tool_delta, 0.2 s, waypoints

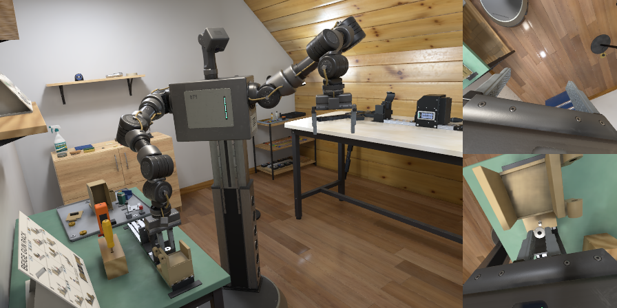R -275 579 974, 0 100 0, -85 0 -53, 21. L 324 245 1064, 0 100 0, 97 0 -25, 110. Base. Camera 1527, -2 27 96, 100 9 0

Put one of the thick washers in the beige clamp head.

R499500509500500500492 L500500500 B500500500
